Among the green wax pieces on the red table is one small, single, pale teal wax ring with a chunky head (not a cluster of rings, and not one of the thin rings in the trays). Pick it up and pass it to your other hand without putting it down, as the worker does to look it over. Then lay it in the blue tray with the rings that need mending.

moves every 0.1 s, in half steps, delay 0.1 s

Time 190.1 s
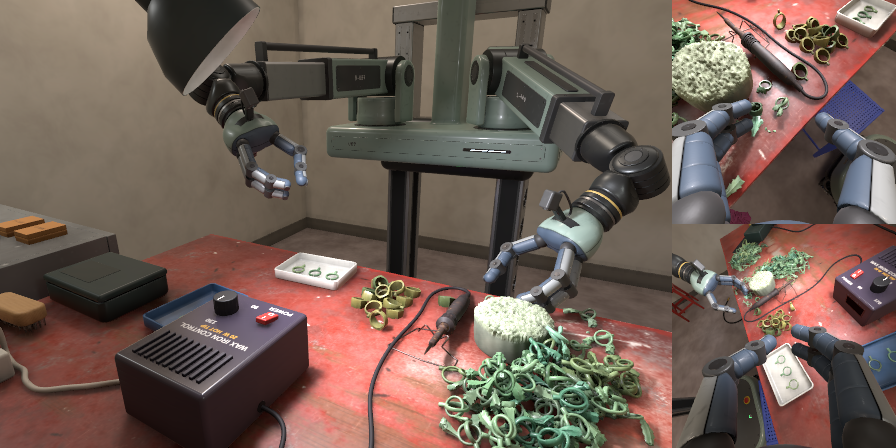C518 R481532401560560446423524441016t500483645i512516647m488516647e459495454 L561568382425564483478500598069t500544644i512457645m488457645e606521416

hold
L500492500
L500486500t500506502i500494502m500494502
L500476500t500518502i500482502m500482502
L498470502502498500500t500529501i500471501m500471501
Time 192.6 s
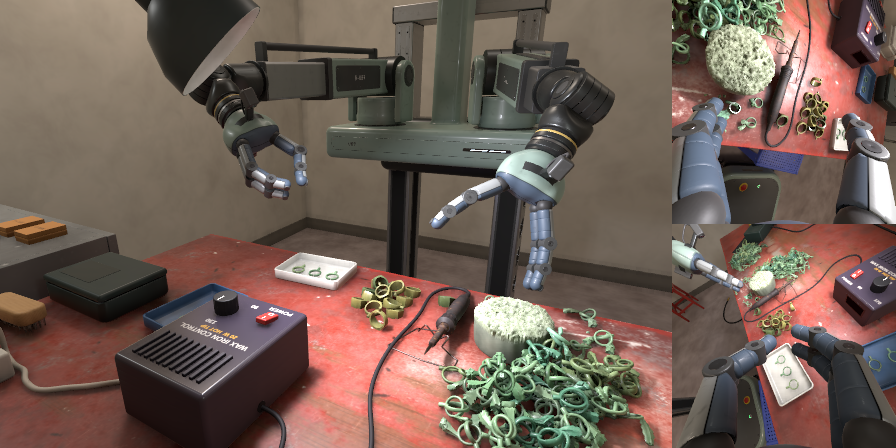C518 R481532401560560446423524441016t500483645i512516647m488516647e459495454 L549551376445578470416449518126t500575645i512426647m488426647e586500419

L493496475526464503500
L497500474526462503500
L499504474526464503500
L501506474526464503500
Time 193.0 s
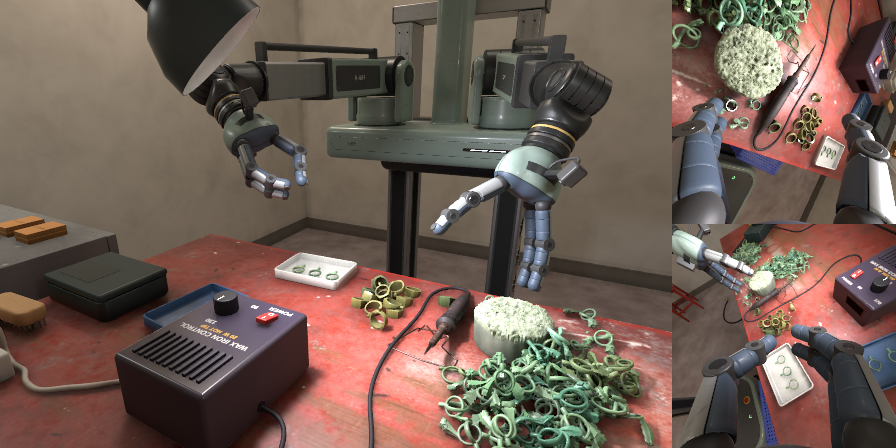C518 R481532401560560446423524441016t500483645i512516647m488516647e459495454 L548551372451582471416446491126t500575645i512426647m488426647e583498413

L503510472526464501500
L503512474526464501500
L502514480520472502500
L501512488512482501500
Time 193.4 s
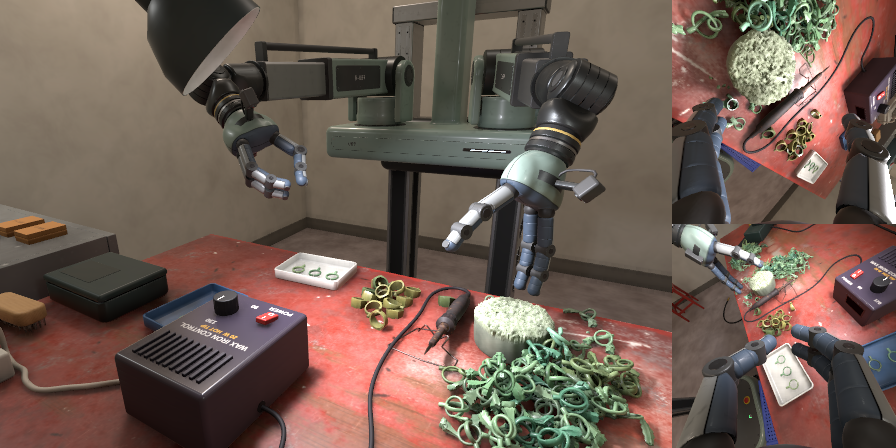C518 R481532401560560446423524441016t500483645i512516647m488516647e459495454 L549553367455586475422449465126t500575645i512426647m488426647e581499407

L500510496506492501500
L500508498
L500506500
L500504500
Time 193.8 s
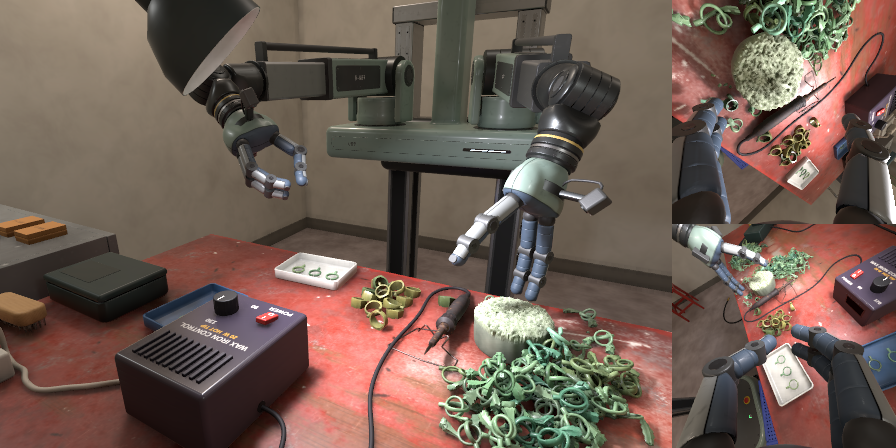C518 R481532401560560446423524441016t500483645i512516647m488516647e459495454 L549555366456586476424450458126t500575645i512426647m488426647e581500405

hold
hold
hold
L498508500
L496516498500500498500
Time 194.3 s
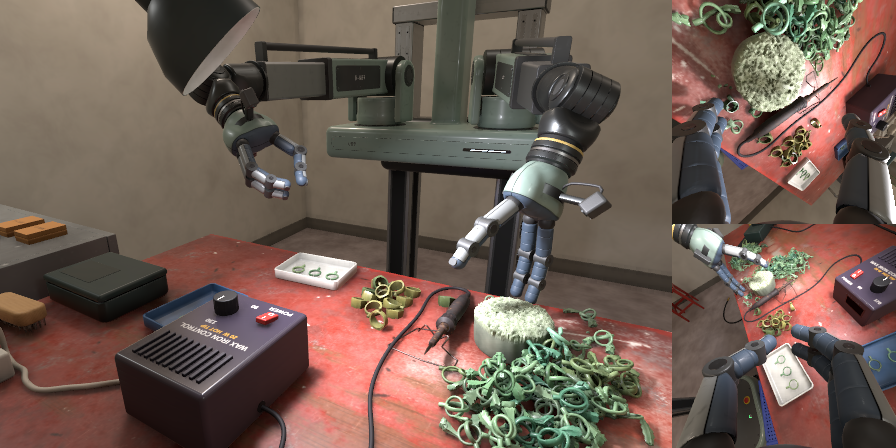C518 R481532401560560446423524441016t500483645i512516647m488516647e459495454 L549556366456586476424450459126t500575645i512426647m488426647e581500405

L494522499
L496522498
L498518500
L500512500
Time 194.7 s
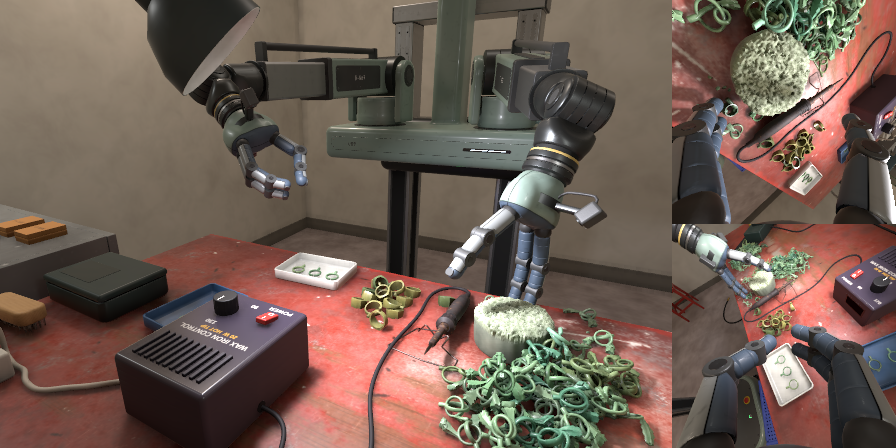C518 R481532401560560446423524441016t500483645i512516647m488516647e459495454 L548560366456587476424450459126t500575645i512426647m488426647e580504405

L500506500
L500506500
hold
L502504500
